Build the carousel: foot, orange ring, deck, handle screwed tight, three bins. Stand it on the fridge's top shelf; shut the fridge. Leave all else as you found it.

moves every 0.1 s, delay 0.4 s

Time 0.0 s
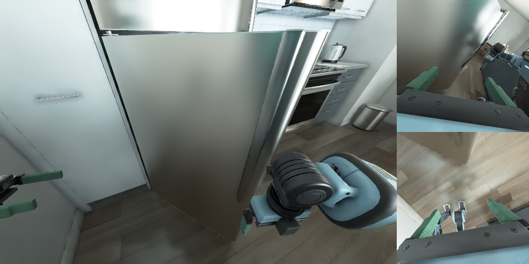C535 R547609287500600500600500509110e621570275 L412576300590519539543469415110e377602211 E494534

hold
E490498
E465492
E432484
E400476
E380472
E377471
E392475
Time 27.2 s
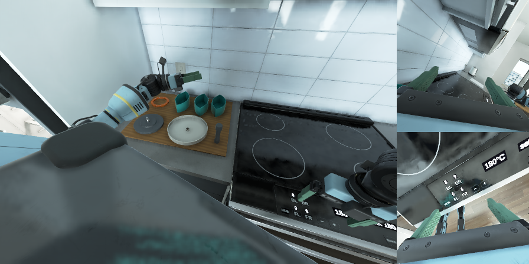C545 R592611277500600500584500446110e629576213 L505560399597482515510471405110e409584327 E532545

L471520552492472505500e499486505
L464524548490472507500e498485504
L458530544489472509500e498485504
L453534538488473511500e498486503
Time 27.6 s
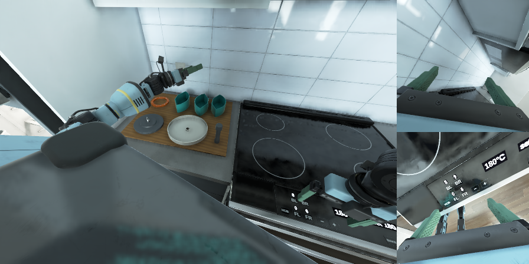C545 R592611277500600500584500446110e629576213 L500561421584482550542464417110e409578330 E532545

L448535532487474513500e497486503
L446535523486476514500e497486502
L445536516486477514500
L445531510486479513500
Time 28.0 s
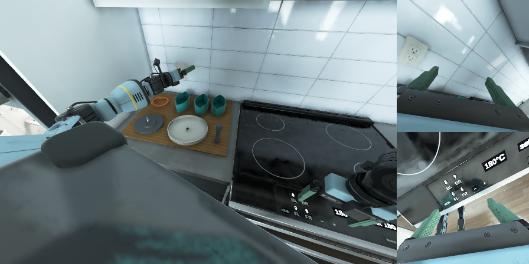C545 R592611277500600500584500446110e629576213 L483572441558500582575461447110e409572332 E532545

L448533503485482512500
L451528499485483511500
L456524495486485511500e498490501
L461521492488487510500e497490501
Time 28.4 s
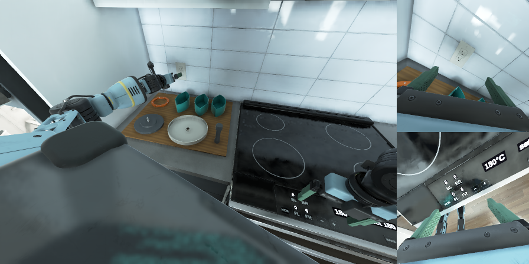C545 R592611278500600500584500446110e629576213 L460587451524526594595472484110e408567333 E532545

L465517491489490508500e497493500
L472514492490492506500e499496500
L478509493493493505500e499496500
L485508494495495503500
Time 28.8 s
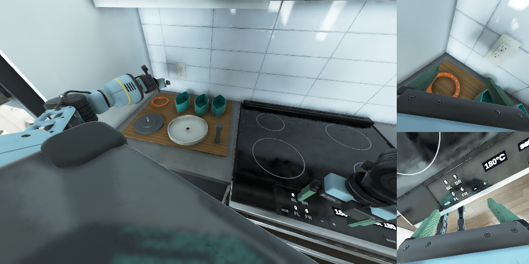C545 R592612278500600500584500446110e629576213 L439598450496546588599488511110e406563333 E532545

L492503496497497502500
hold
L500501500
hold
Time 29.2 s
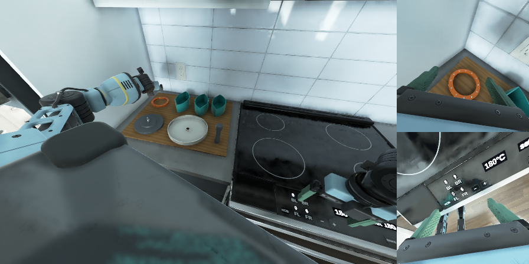C545 R592612277500600500584500446110e629576213 L428604446481556581597499524110e405561333 E532545

hold
L499502501500500500460
L497505503500499500460
L495508505500499499460
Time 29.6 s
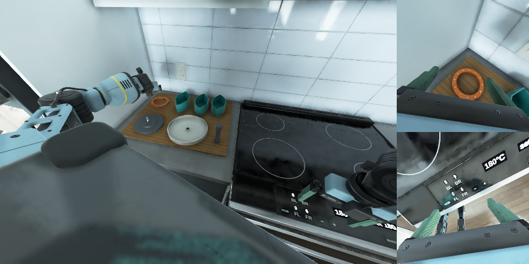C545 R592611277500600500584500446110e629576213 L426604445479557579597500526110e405560333 E532545

L494510506500499499460
L493511506500499500467
L494512506500499500500
L493513507500498500500
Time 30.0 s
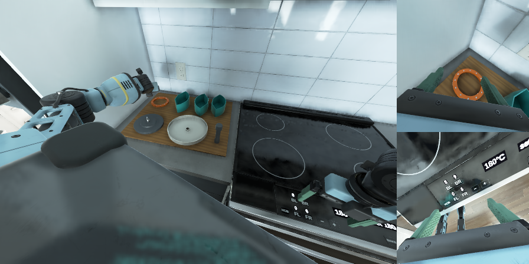C545 R592611277500600500584500446110e629576213 L425605446478557579596500526080e406561333 E532545

L494515507
L495526506
L497536505
L498536505
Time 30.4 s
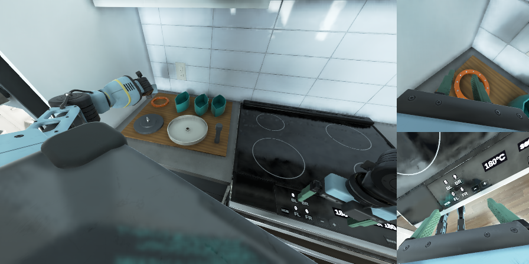C545 R592611277500600500584500446110e629576213 L422610449477557579596499528040e409563334 E532545

L499529504
L499520502
L499512501
L499505501
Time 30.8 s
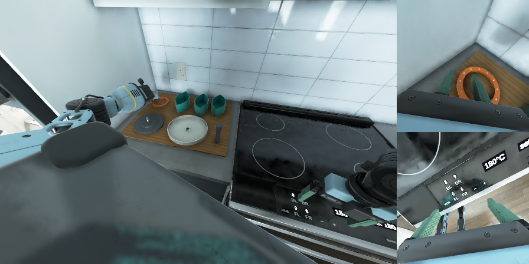C545 R592611277500600500584500446110e629576213 L421622452477557579596500529040e415568336 E532545

L500503500499499500500
hold
hold
L500503500499500500460
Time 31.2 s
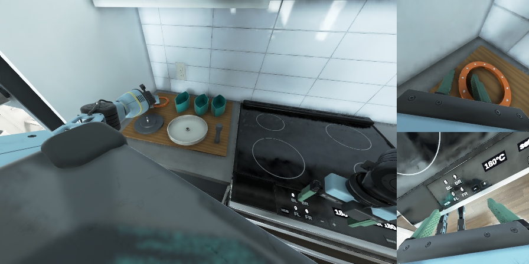C545 R592611277500600500584500446110e629576213 L420629453477557579596500529040e421573337 E532545

hold
hold
L500503500500500499500
hold
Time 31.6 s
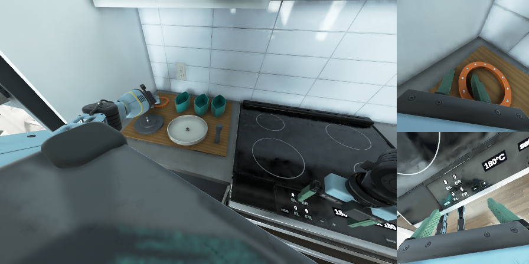C545 R592612277500600500584500446110e629576213 L420629453476557578596500529038e422573338 E532545

hold
L500492500
L500479500
L500464497
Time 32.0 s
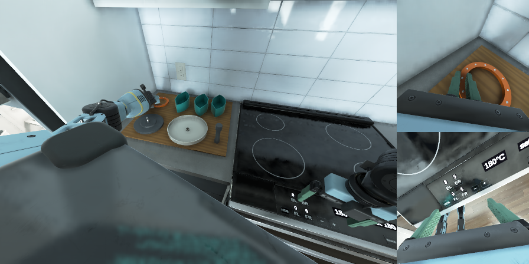C545 R592611277500600500584500446110e629576213 L420629453476557579596500529013e422573338 E532545

L499459490
L498466478
L498476467
L497485459
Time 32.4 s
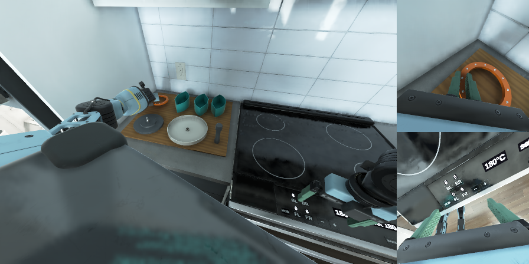C545 R592611277500600500584500446110e629576212 L420623452476558578596500529013e419571337 E532545

L497490454
L497495451
L497499450
L497501450
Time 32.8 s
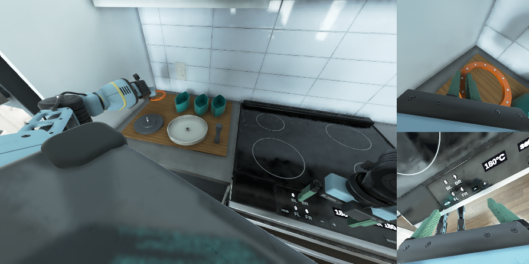C545 R592611277500600500584500446110e629576213 L420611442476557578596500529013e404563332 E532545

L497502450500500500500
L497504451
L497505451
L498509462
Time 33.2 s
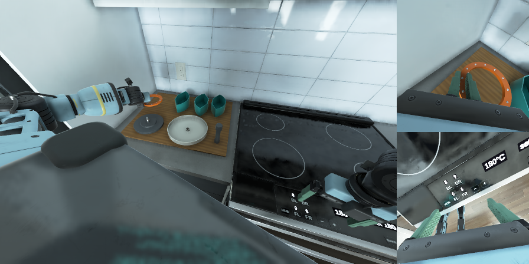C545 R592611277500600500584500446110e629576213 L418609421476557578596499529013e388557320 E532545

L499513477
L499512489
hold
hold
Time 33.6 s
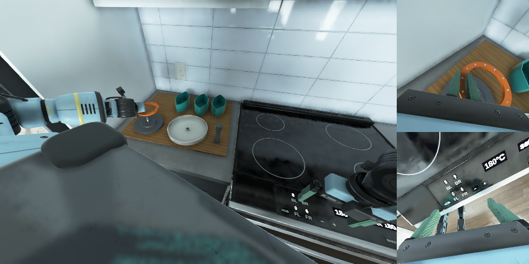C545 R592611277500600500584500446110e629576213 L417610400476557579596499529013e378550310 E532545

hold
L500505499499500501500
L499512498499500503500
L498518498499500504500
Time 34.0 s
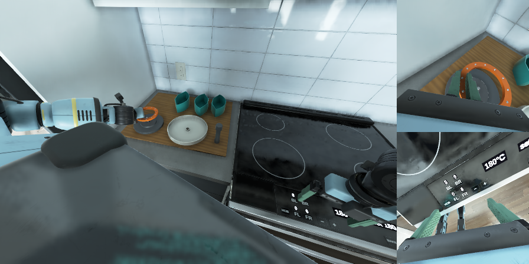C545 R592611277500600500584500446110e629576213 L416613396476558578596499529013e377548307 E532545

L498520497499500504500
L499518497499500503500
L500515498
L499510500500500501500
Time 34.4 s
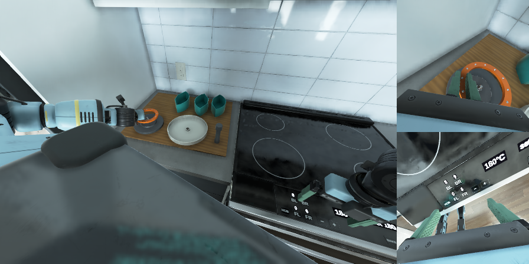C545 R592611277500600500584500446110e629576213 L416617395475558578596502529013e377549308 E532545

L500506500
L500503500
hold
L500502500
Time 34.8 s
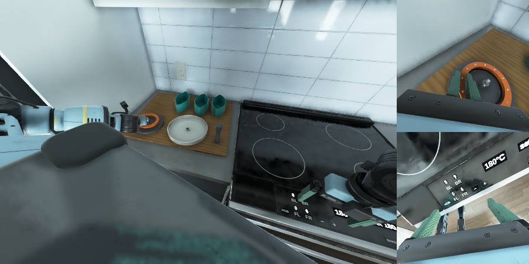C545 R592611277500600500584500446110e629576213 L415624395472557577595506529013e379552311 E532545

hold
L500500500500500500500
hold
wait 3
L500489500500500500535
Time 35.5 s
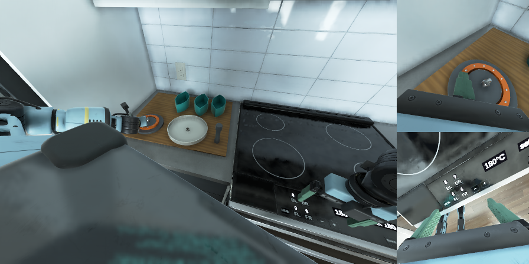C545 R592611277500600500584500446110e629576213 L415624395472557578595507529000e379553311 E532545

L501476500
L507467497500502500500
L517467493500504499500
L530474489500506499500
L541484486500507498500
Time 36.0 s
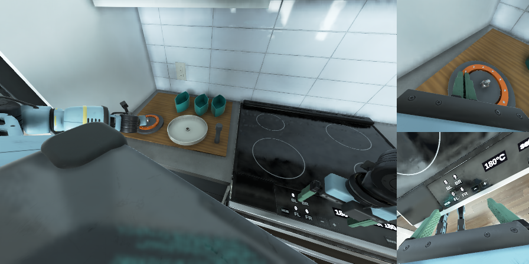C545 R592611277500600500584500446110e629576213 L416621395472557577595507529009e379552311 E532545

L547493484501508498500
L547498483501509498500
L547501482500509498500
L547502482500509497500
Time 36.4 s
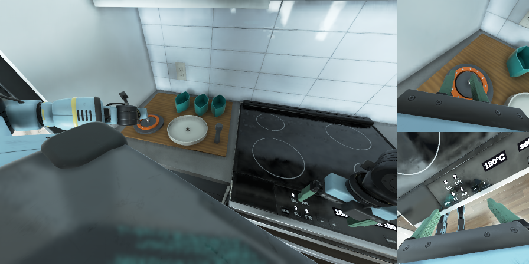C545 R592611277500600500584500446110e629576213 L425609391478557579597506523035e377548308 E532545

L545506483500507498500
L541511485500506499500
L528516490500504499500
L513519495
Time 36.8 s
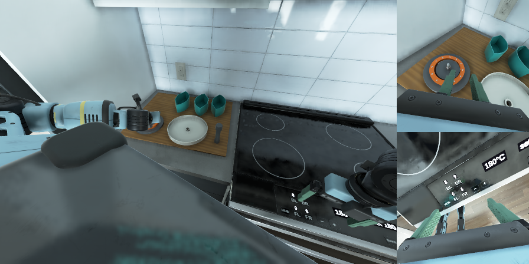C545 R592611277500600500584500446110e629576213 L446608384490557581599502510035e381553313 E532545

L503512499
L500505500
hold
hold
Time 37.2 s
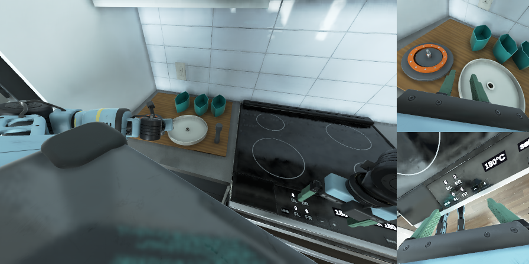C545 R592611277500600500584500446110e629576213 L460613378498557582600500503035e388560320 E532545

L499509508
L498519515e504503504
L497525517
L498524514500500499500
L499520508
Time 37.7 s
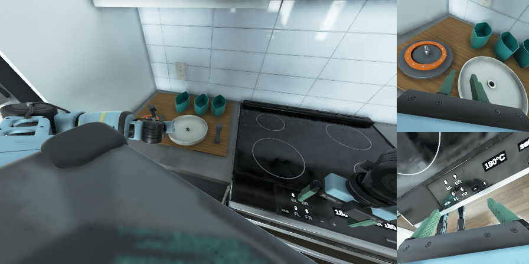C545 R592611277500600500584500446110e629576213 L460616378498557582600500503035e389562320 E532545

L500513504
L500506501
hold
hold
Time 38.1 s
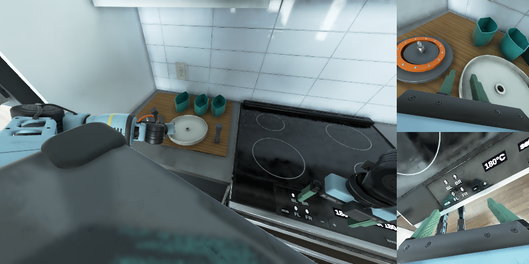C545 R592611277500600500584500446110e629576213 L459625384498557582600500503035e391565322 E532545

L500500500
L500500500500500500465
hold
hold
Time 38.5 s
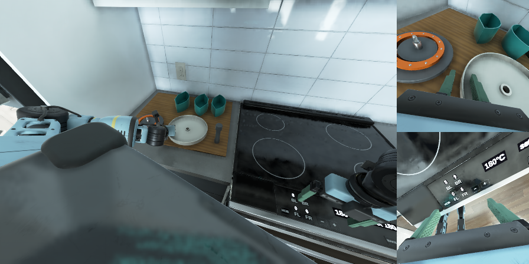C545 R592611277500600500584500446110e629576213 L459628385498557582600499503035e392566322 E532545

hold
hold
hold
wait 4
L500486500
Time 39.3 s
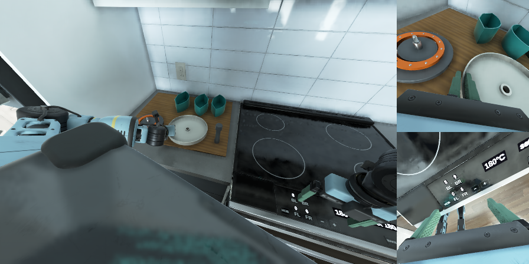C545 R592611277500600500584500446110e629576213 L459628385498557582600499502004e392566322 E532545

L499472500
L493461501500499499500
L483460501500497500500
L468466503500495499500
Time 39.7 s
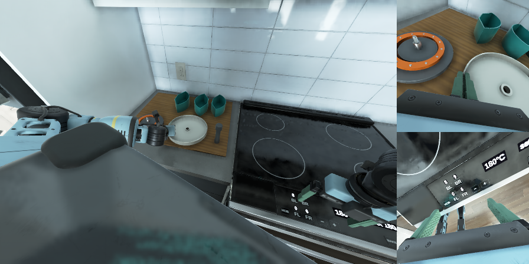C545 R592611277500600500584500446110e629576213 L459628385498558582600500503004e392566322 E532545

L455477505500493499500
L448488505501492499500
L447495505501492499500
L447499506500492499500
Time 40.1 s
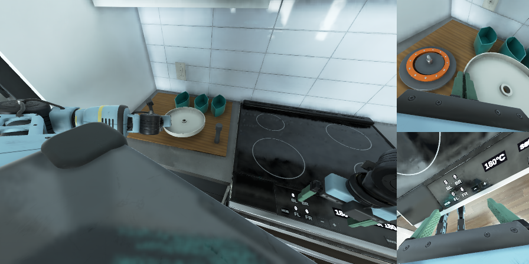C545 R592611277500600500584500446110e629576213 L454612386495558581600501505004e387559319 E532545

L447500506500492499500
L446502505500492500500
L447503505500493500500e490488480
L456504504500495499500
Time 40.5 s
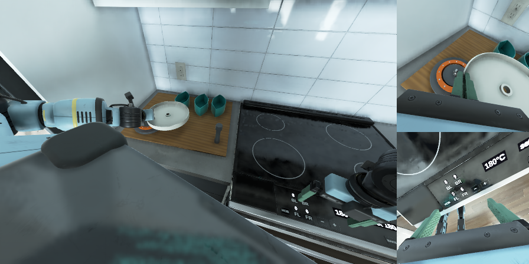C545 R592611277500600500584500446110e629576213 L432608388487558581599500517004e378549309 E532545

L466503503501496499500
L482501501
L494500501
hold
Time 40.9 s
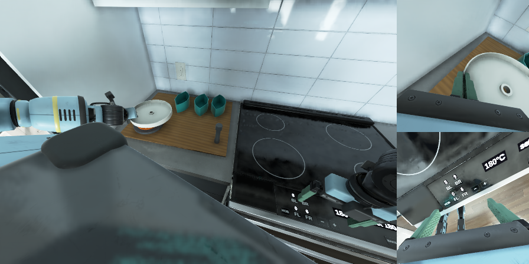C545 R592611277500600500584500446110e629576212 L409609390478558578596500527004e373542300 E532545

hold
hold
hold
L501505499
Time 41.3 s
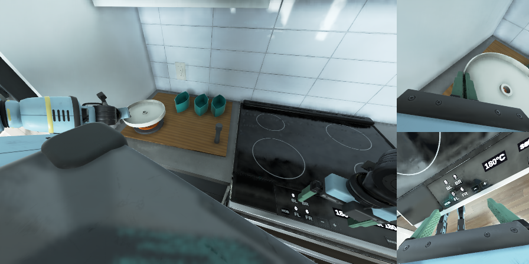C545 R592611277500600500584500446110e629576212 L402610391476558578595500530004e371540297 E532545

L501511499
L501513499
L500512500
L500511500
L501510500
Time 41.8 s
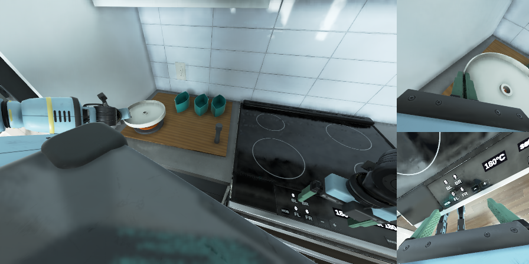C545 R592611277500600500584500446110e629576213 L402611391476558578596500530004e371540298 E532545

L501510500
L500511500
L500511499
L500509499
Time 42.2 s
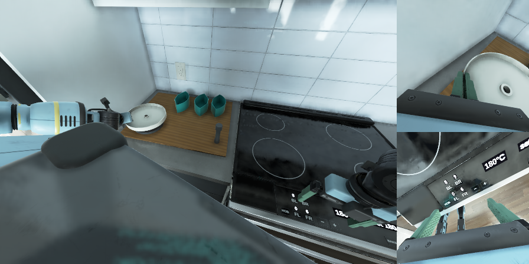C545 R592611277500600500584500446110e629576212 L402616391476558578596500530004e372542300 E532545

hold
hold
hold
L500500500500500500526
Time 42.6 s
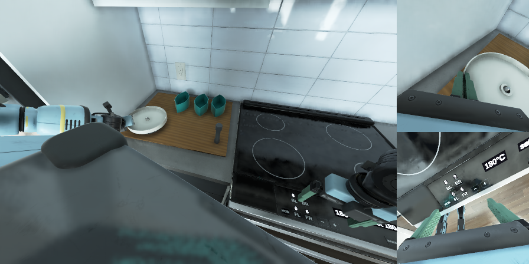C545 R592611277500600500584500446110e629576212 L402621391476557578596500530004e373544302 E532545

hold
hold
hold
hold
hold
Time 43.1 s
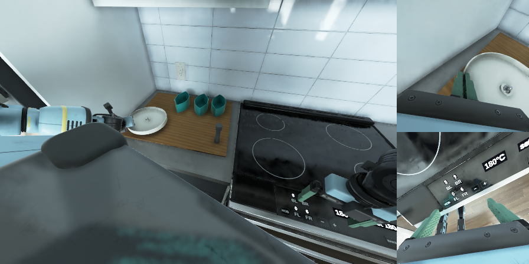C545 R592611277500600500584500446110e629576213 L402622391475558578595501530004e374544302 E532545

hold
hold
hold
hold
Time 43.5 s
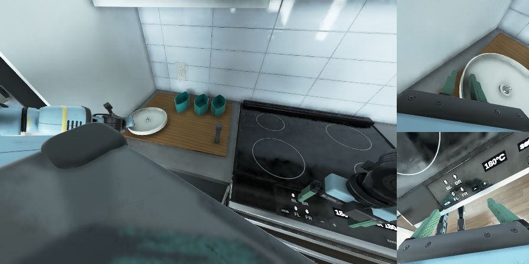C545 R592611277500600500584500446110e629576213 L402622391476557578596500530030e374544302 E532545

L500486500500500500530
L501471500
L502459499500499500500
L506456498499496499500
L520464495496488496500
L535478491492480494500
